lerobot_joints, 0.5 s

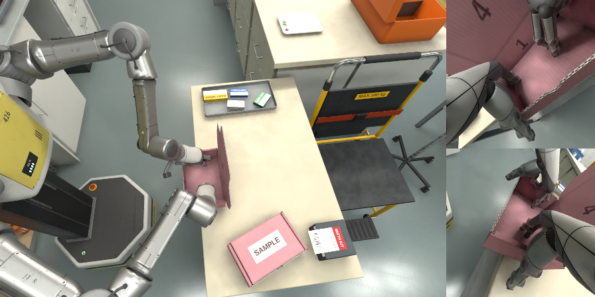R joints 63 52 -74 98 91 -49 -31, 635 -151 784, 1 -10 -99, 13 99 -10, 100, tips 9 -10 133, 26 113 135, 6 100 136, -11 45 73. L joints 100 24 -122 107 61 -61 113, 592 26 790, -19 25 -95, -98 -3 18, 104, tips 9 10 133, 26 -112 135, 5 -116 135, -11 -43 71. Torso joints 673. Base. Camera 671 -430 1728, 6 48 -88, 99 -12 0
{"right_j1.pos": 63.0, "right_j2.pos": 51.6, "right_j3.pos": -74.4, "right_j4.pos": 97.6, "right_j5.pos": 91.4, "right_j6.pos": -49.3, "right_j7.pos": -30.8, "right_grip.pos": 96, "right_thumb_x.pos": 8.8, "right_thumb_y.pos": -10.1, "right_thumb_z.pos": 132.7, "right_index_x.pos": 26.0, "right_index_y.pos": 112.7, "right_index_z.pos": 134.7, "right_middle_x.pos": 6.2, "right_middle_y.pos": 99.5, "right_middle_z.pos": 135.7, "right_ring_x.pos": -10.7, "right_ring_y.pos": 44.5, "right_ring_z.pos": 72.7, "left_j1.pos": 100.1, "left_j2.pos": 24.4, "left_j3.pos": -122.2, "left_j4.pos": 107.1, "left_j5.pos": 60.6, "left_j6.pos": -61.4, "left_j7.pos": 112.5, "left_grip.pos": 100, "left_thumb_x.pos": 8.8, "left_thumb_y.pos": 9.8, "left_thumb_z.pos": 132.8, "left_index_x.pos": 25.6, "left_index_y.pos": -111.7, "left_index_z.pos": 135.0, "left_middle_x.pos": 5.1, "left_middle_y.pos": -115.9, "left_middle_z.pos": 134.8, "left_ring_x.pos": -11.5, "left_ring_y.pos": -42.7, "left_ring_z.pos": 71.0, "t1.pos": 673.0, "forward.pos": 0.0, "left.pos": 0.0, "turn_left.pos": 0.0}

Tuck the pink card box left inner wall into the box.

{"right_j1.pos": 62.4, "right_j2.pos": 51.1, "right_j3.pos": -75.5, "right_j4.pos": 95.9, "right_j5.pos": 91.2, "right_j6.pos": -50.0, "right_j7.pos": -30.5, "right_grip.pos": 99, "right_thumb_x.pos": 8.6, "right_thumb_y.pos": -9.9, "right_thumb_z.pos": 132.7, "right_index_x.pos": 25.7, "right_index_y.pos": 112.1, "right_index_z.pos": 134.3, "right_middle_x.pos": 9.0, "right_middle_y.pos": 128.3, "right_middle_z.pos": 133.0, "right_ring_x.pos": -10.8, "right_ring_y.pos": 39.5, "right_ring_z.pos": 68.7, "left_j1.pos": 99.3, "left_j2.pos": 31.5, "left_j3.pos": -120.0, "left_j4.pos": 110.1, "left_j5.pos": 57.7, "left_j6.pos": -56.1, "left_j7.pos": 112.8, "left_grip.pos": 100, "left_thumb_x.pos": 9.1, "left_thumb_y.pos": 10.4, "left_thumb_z.pos": 133.2, "left_index_x.pos": 25.5, "left_index_y.pos": -113.3, "left_index_z.pos": 134.4, "left_middle_x.pos": 6.8, "left_middle_y.pos": -112.3, "left_middle_z.pos": 135.5, "left_ring_x.pos": -10.4, "left_ring_y.pos": -44.1, "left_ring_z.pos": 72.4, "t1.pos": 671.9, "forward.pos": 0.1, "left.pos": 0.2, "turn_left.pos": 0.1}
